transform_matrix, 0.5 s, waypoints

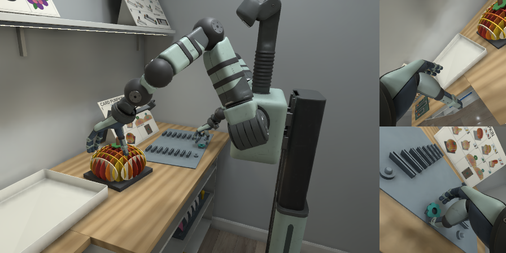R 343 -443 45, 0 1 -100, 100 -6 0, 48, tips 13 9 105, 20 69 105, 5 69 105, -8 34 56. L 439 350 298, 0 0 -100, -100 0 0, 81, tips 13 10 103, 18 -89 104, 3 -89 105, -11 -90 102. Base. Camera 50 965 607, 24 -92 -31, -96 -27 4
right matrix: 0.057 0.998 -0.004 0.343 0.998 -0.057 0.008 -0.443 0.007 -0.005 -1.000 0.045; gripper: 0.048; thumb: 0.013 0.009 0.105; index: 0.020 0.069 0.105; middle: 0.005 0.069 0.105; ring: -0.008 0.034 0.056
left matrix: 0.000 -1.000 -0.002 0.439 -1.000 0.000 0.000 0.350 0.000 0.002 -1.000 0.298; gripper: 0.081; thumb: 0.013 0.010 0.103; index: 0.018 -0.089 0.104; middle: 0.003 -0.089 0.105; ring: -0.011 -0.090 0.102
base: 0.000 0.000 0.000

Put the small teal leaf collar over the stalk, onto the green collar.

right matrix: 0.048 0.999 0.001 0.343 0.999 -0.048 0.014 -0.444 0.014 0.000 -1.000 0.026; gripper: 0.045; thumb: 0.013 0.011 0.105; index: 0.020 0.068 0.104; middle: 0.005 0.067 0.105
left matrix: 0.000 -1.000 -0.002 0.439 -1.000 0.000 0.000 0.349 0.000 0.002 -1.000 0.298
